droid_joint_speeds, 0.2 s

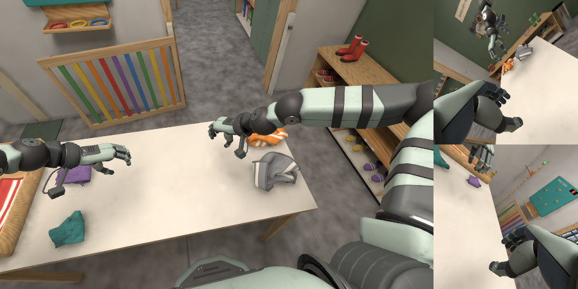R joints 114 47 57 119 28 13 -66, 498 -101 184, 11 10 -99, 74 66 14, 39, tips 12 13 105, 17 65 105, 4 65 105, -10 66 102. L joints 134 58 25 112 12 -26 -100, 462 211 185, 7 -16 -98, -35 92 -18, 40, tips 13 -13 105, 18 -66 105, 3 -66 106, -10 -66 102. Torso joints 747. Base. Head -12 54. Camera 126 -14 691, 57 -12 -81, -20 -98 0

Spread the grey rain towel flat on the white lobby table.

[0.00, 0.00, 0.00, 0.00, 0.00, 0.00, 0.00, 0.52, 0.000, 0.000, 0.000, 0.000, 0.000, 0.000, 0.000, 0.000, 0.000, 0.000, 0.000, 0.000, 0.00, 0.00, 0.00, 0.00, 0.00, 0.00, 0.00, 0.50, 0.000, 0.000, 0.000, 0.000, 0.000, 0.000, 0.000, 0.000, 0.000, 0.000, 0.000, 0.000, 0.000, 0.000, 0.000, 0.00, 0.00, 0.00]
